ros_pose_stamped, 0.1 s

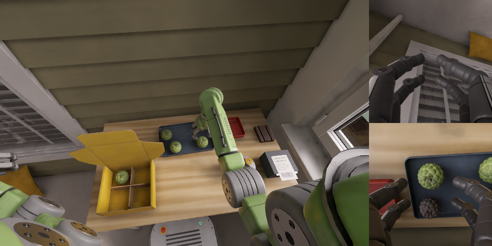R 491 -168 113, 0 0 -100, 3 100 0, 66, tips 19 -41 146, 18 41 146, -18 41 146, -18 -41 146. L 411 620 208, 27 9 -96, -30 96 0, 16, tips 18 15 146, 18 -16 146, -18 -16 147, -18 16 147. Base. Camera 103 -9 802, 56 -9 -82, -15 -99 0
right_pose: {position: {x: 0.4912, y: -0.1676, z: 0.1129}, orientation: {x: 0.014, y: 1.000, z: 0.001, w: 0.001}}
right_gripper: {position: 0.0659}
right_thumb: {thumb_x: 0.0186, thumb_y: -0.0410, thumb_z: 0.1463}
right_index: {index_x: 0.0184, index_y: 0.0409, index_z: 0.1464}
right_middle: {middle_x: -0.0184, middle_y: 0.0407, middle_z: 0.1464}
right_ring: {ring_x: -0.0184, ring_y: -0.0407, ring_z: 0.1463}
left_pose: {position: {x: 0.4115, y: 0.6205, z: 0.2075}, orientation: {x: -0.148, y: 0.978, z: 0.023, w: 0.143}}
left_gripper: {position: 0.0157}
left_thumb: {thumb_x: 0.0184, thumb_y: 0.0154, thumb_z: 0.1464}
left_index: {index_x: 0.0184, index_y: -0.0163, index_z: 0.1462}
left_middle: {middle_x: -0.0184, middle_y: -0.0160, middle_z: 0.1469}
left_ring: {ring_x: -0.0184, ring_y: 0.0158, ring_z: 0.1466}
base: {forward: 0.0000, left: 0.0000, turn_left: 0.000}

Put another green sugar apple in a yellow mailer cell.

right_pose: {position: {x: 0.4911, y: -0.1665, z: 0.0834}, orientation: {x: 0.014, y: 1.000, z: 0.001, w: 0.000}}
right_gripper: {position: 0.0662}
right_thumb: {thumb_x: 0.0186, thumb_y: -0.0408, thumb_z: 0.1463}
right_index: {index_x: 0.0184, index_y: 0.0404, index_z: 0.1464}
left_pose: {position: {x: 0.4116, y: 0.6205, z: 0.2074}, orientation: {x: -0.148, y: 0.978, z: 0.022, w: 0.143}}
left_gripper: {position: 0.0159}
left_thumb: {thumb_x: 0.0184, thumb_y: 0.0155, thumb_z: 0.1464}
left_index: {index_x: 0.0184, index_y: -0.0164, index_z: 0.1462}
left_middle: {middle_x: -0.0184, middle_y: -0.0161, middle_z: 0.1469}
left_ring: {ring_x: -0.0184, ring_y: 0.0159, ring_z: 0.1465}
base: {forward: -0.0001, left: -0.0001, turn_left: 0.000}
